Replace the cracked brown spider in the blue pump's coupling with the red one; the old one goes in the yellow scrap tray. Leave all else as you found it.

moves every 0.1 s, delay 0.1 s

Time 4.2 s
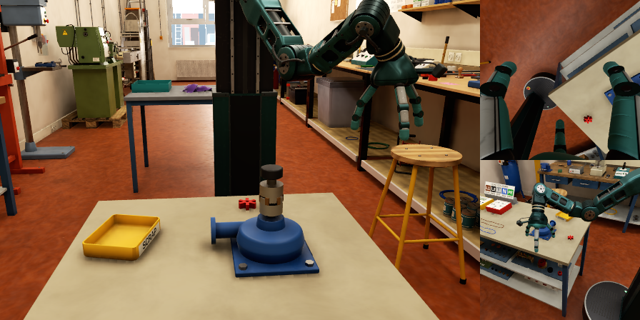C517 R583549479506600498411505455148t500416653i573542653m427542653e536517526

hold
B501500504
B504500515
B508500530
B512500544
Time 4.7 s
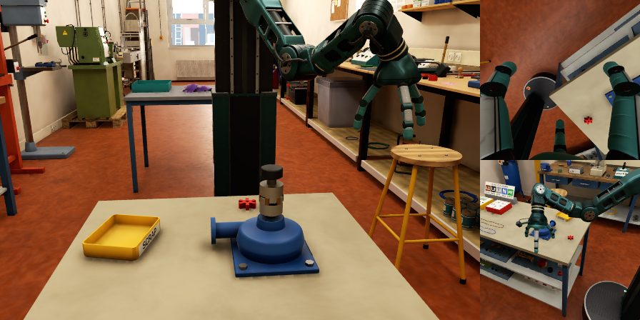C517 R591549482506600498414505450148t500416653i573542653m427542653e540517526

R502501499 B515501555
R502501500 B517501564
R502500501 B519501569
B520501572
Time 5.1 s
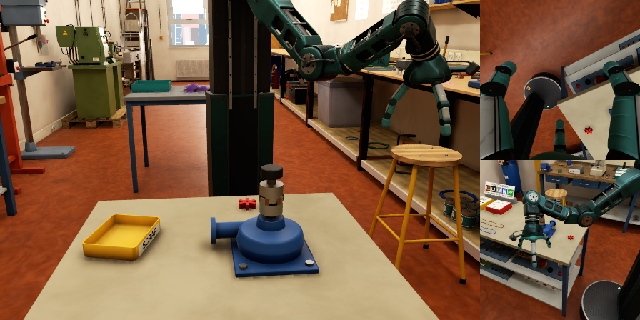C517 R612549491506600499423505436148t500416653i573542653m427542653e555517527

B520501572
B518501569
B517501562
B514501552
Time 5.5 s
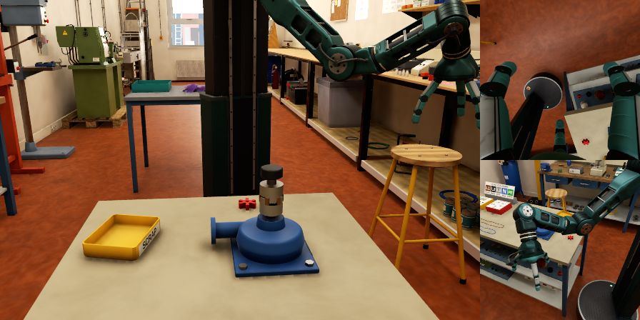C517 R635549508506600501438504422148t500416653i573542653m427542653e571517531

B511501540
B507500526
R498499499 B503500512
hold
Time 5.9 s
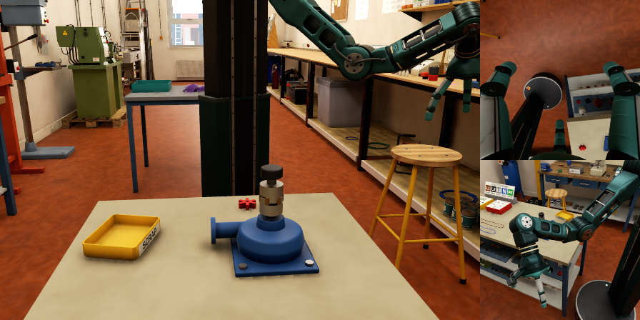C517 R643549516506600501445504416148t500416653i573542653m427542653e578517534

hold
R499500500
hold
hold
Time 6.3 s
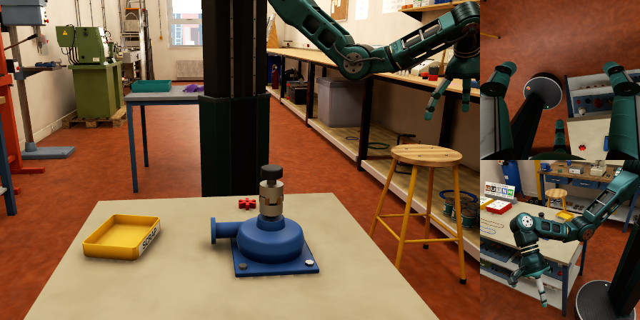C517 R642549516506600501445504416148t500416653i573542653m427542653e578517534

hold
hold
R494500497498503498500t500502500i499499500m501499500
R488500494497506495500t500507500i494497500m506497500
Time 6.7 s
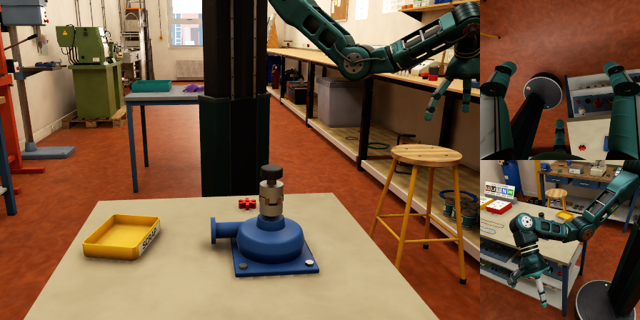C517 R641549515509600499443504418148t500417653i572542653m428542653e577518534

R480500490495509492500t500512500i490494500m510494500
R475499487493511490500t500511500i490494500m510494500
R472499486493513489500t500508500i491495500m509495500
R470499485494514489500t500505500i491495500m509495500
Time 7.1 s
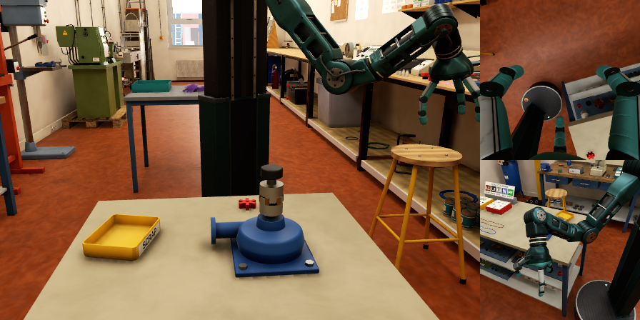C517 R631548509523597487430507429122t500430653i560535653m440535653e564530537

R470500484494514489500t500504500i491495500m509495500
R470500484494514489500t500505500i491495500m509495500
R469500484494514489500t500507500i491495500m509495500
R468500483495514489500t500508500i490494500m510494500
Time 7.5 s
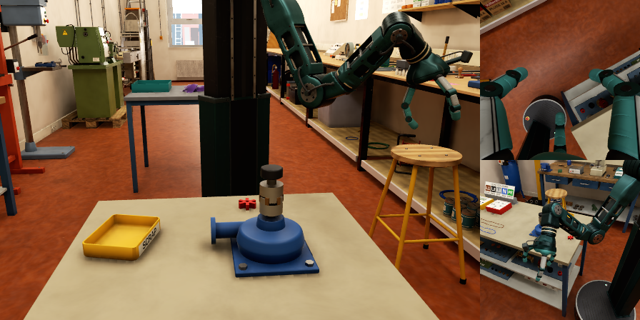C517 R619548503533591475420514442104t500436653i550529653m450529653e549539543

R466500482496515489500t500509500i491495500m509495500
R466500481496515490500t500508500i496498500m504498500
R465500481496516490500t500508500i497498500m503498500
R463500480497516491500t500508500
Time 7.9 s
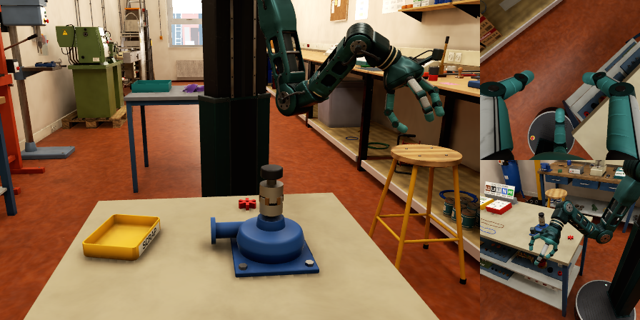C517 R604548494540583461411525461086t500446653i543525653m457525653e535545552

R462500479498517492500t500501500i493496499m507496499
R461500478499517492500t500509498i483490496m517490496
R460499478499518493500t500502500i498499500m502499500
R460499477500518494500t500502500i505503501m495503501
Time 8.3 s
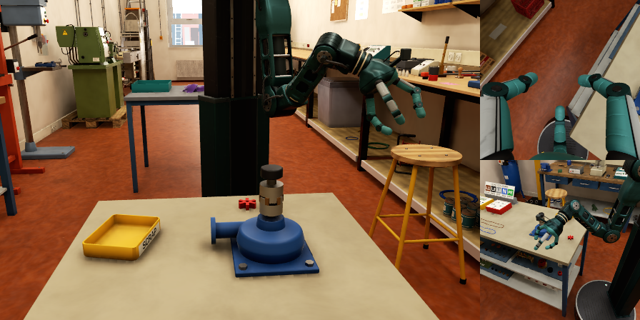C517 R587547484539577449408536484063t500454652i532518651m468518651e527547560

R460499477501519496500
R459500477502519497500
R459499477503519497500
R460499476503519497500
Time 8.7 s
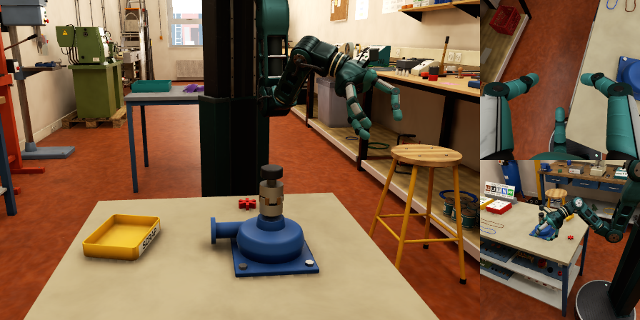C517 R569547474528577442410542511078t500452653i541524653m459524653e524547562

R460499476503519498500
R460499477504518499500
R461499477504518499500
R461498477504519498500
